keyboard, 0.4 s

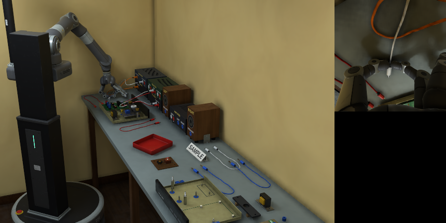R -427 1054 3025, 7 100 -1, 100 -7 -5, 2, tips 0 -14 158, 30 124 158, 0 11 160, -30 124 157. Base. Camera 1860, 0 36 93, 100 0 0

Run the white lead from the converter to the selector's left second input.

> r4 w1 x2 thumb 0 2 -2 index 0 -3 2 middle 0 -5 -2 ring 0 -4 4
